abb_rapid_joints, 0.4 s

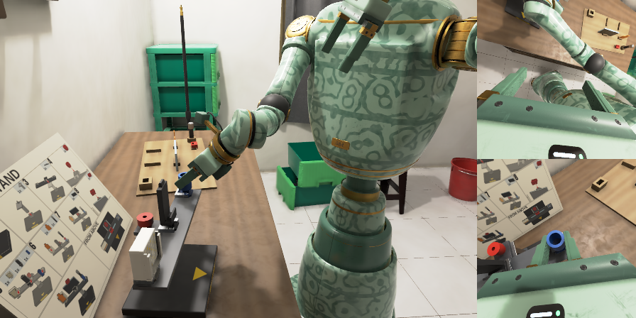R joints 52 -16 -32 55 9 -127 -52, 604 -104 955, 39 -63 -67, -84 -53 1, 28. L joints 107 42 -63 131 -107 106 29, 336 84 1230, 21 -38 -90, -55 -81 21, 110. Torso joints 366. Base. Camera 935 511 1302, -57 -72 -39, -78 63 0
T_ROB_R: MoveAbsJ [52.2,-16.4,-32.1,55.2,9.1,-126.8,-51.9], vmax, fine, tool0;
T_ROB_R: g_MoveTo 28.1;
T_ROB_L: MoveAbsJ [107.3,42.2,-63.0,131.1,-107.4,106.1,28.8], vmax, fine, tool0;
T_ROB_L: g_MoveTo 110.0;
Set_torso [366.1];
Set_base [0.0,0.0,0.0];

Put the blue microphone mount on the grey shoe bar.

T_ROB_R: MoveAbsJ [52.8,-16.1,-32.2,54.3,9.3,-126.0,-52.2], vmax, fine, tool0;
T_ROB_R: g_MoveTo 0.2;
T_ROB_L: MoveAbsJ [107.3,42.1,-63.0,131.0,-107.5,106.1,28.8], vmax, fine, tool0;
Set_base [-0.1,-0.2,0.0];
